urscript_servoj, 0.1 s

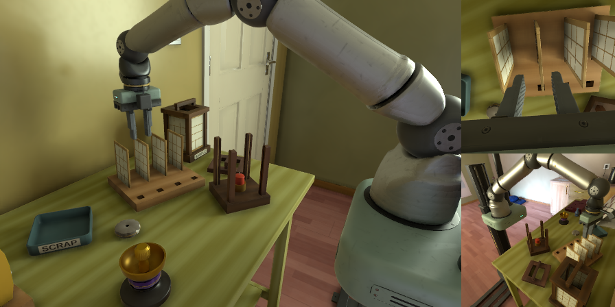R joints -21 54 -31 65 26 68 10, 695 63 165, 0 0 -100, -32 -95 0, 32. Torso joints 524. Base. Camera 122 605 442, 43 -81 -40, -87 -49 4
servoj([-0.3713, 0.9349, -0.5368, 1.1390, 0.4601, 1.1800, 0.1666])
rq_move(181)
set_torso([0.524])
set_base([0.000, 0.000, 0.0000])

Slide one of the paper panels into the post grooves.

servoj([-0.3697, 0.9470, -0.5313, 1.1447, 0.4635, 1.1617, 0.1648])
